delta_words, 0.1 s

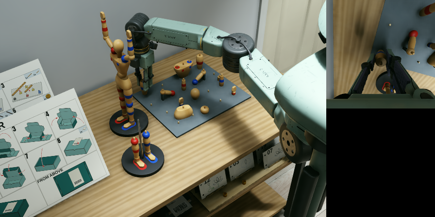R -121 993 1271, 0 100 0, 80 0 -60, 27. Base. Camera 1058, -3 66 75, 100 5 0

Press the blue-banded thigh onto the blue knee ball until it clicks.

R right 6 up 29 near 14 tipaway 0 close 26 B500500500
